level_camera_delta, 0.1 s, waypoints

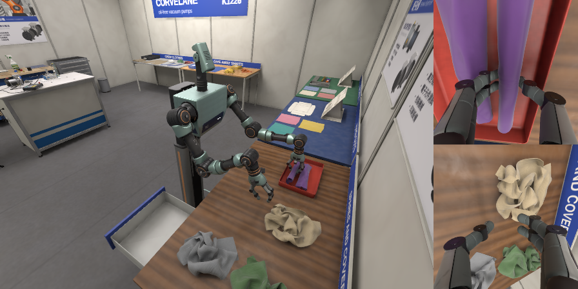R 223 758 669, 34 91 -22, 77 -40 -50, 40, tips 0 -29 146, 12 28 147, -12 28 146. L 523 877 1011, 6 100 -3, -84 7 54, 25, tips 0 27 146, 12 -15 147, -12 -16 147. Base. Camera 1716, -1 55 84, 100 2 0

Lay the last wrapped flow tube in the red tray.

R499500500500500500499t500500500i500500500m500500500 L498504502500500501486t500484495i500513495m500512496 B500500500
